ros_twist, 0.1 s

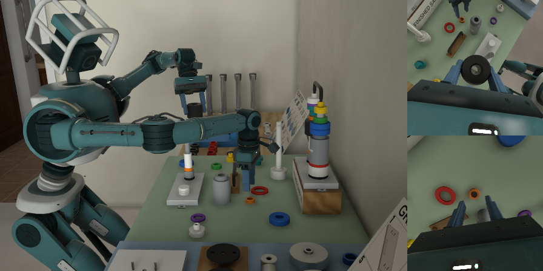R 585 -93 63, 0 0 -100, -27 -96 0, 46. L 401 127 251, 19 -51 -84, -94 -35 0, 55. Base. Camera 577 -1297 596, -10 95 -29, 99 9 -5

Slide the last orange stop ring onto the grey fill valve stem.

right_twist: {linear: {x: 0.008, y: 0.009, z: -0.062}, angular: {x: 0.00, y: 0.00, z: 0.00}}
right_gripper: {position: 0.040}
left_twist: {linear: {x: -0.028, y: -0.086, z: 0.000}, angular: {x: 0.00, y: 0.00, z: 0.00}}
left_gripper: {position: 0.047}
cmd_vel: {linear: {x: 0.000, y: 0.000}, angular: {z: 0.00}}
